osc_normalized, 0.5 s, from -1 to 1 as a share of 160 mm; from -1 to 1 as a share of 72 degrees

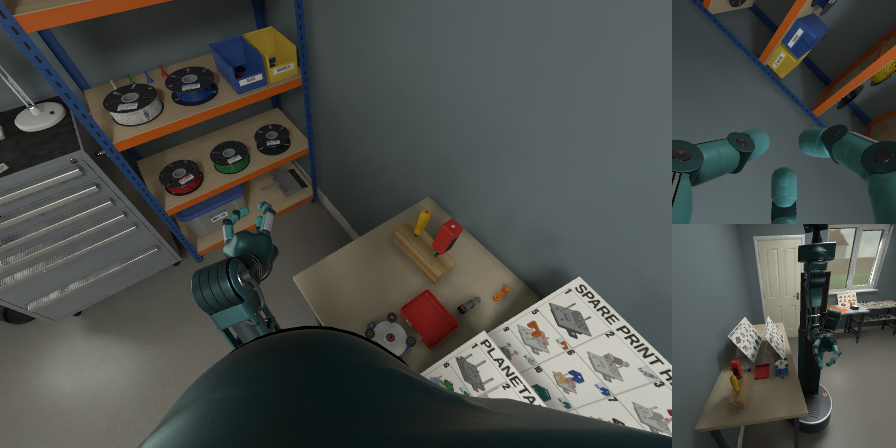R 508 62 345, 97 -10 -22, 24 20 95, 25, tips 0 -21 153, 18 10 153, -18 10 153. Base. Camera 100 -17 861, 55 -13 -82, -23 -97 0

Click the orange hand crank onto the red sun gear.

[0.000, -0.003, -0.001, 0.000, 0.000, -0.007, 0.66, 0.000, 0.000, 0.000, 0.000, 0.000, 0.000, 0.000, 0.000, 0.000, -0.105, 0.013, -0.208]
